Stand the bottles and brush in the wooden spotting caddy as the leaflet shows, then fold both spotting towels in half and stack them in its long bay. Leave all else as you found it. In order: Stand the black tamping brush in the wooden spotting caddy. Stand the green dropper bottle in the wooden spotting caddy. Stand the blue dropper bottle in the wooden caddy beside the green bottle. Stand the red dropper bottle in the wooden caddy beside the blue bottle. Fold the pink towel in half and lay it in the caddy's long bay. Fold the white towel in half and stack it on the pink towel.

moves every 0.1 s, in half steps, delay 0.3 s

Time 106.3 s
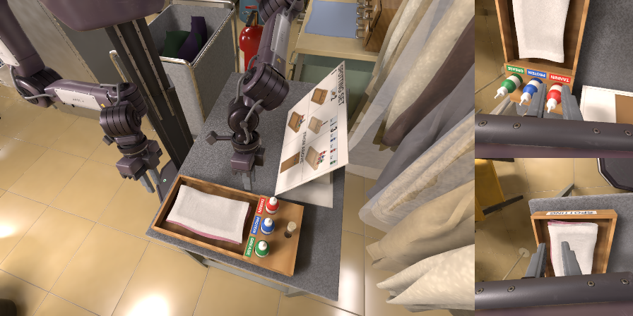C555 R431637322506595470531526591022e357587379 L500636322506596471531526591022e523561413

done
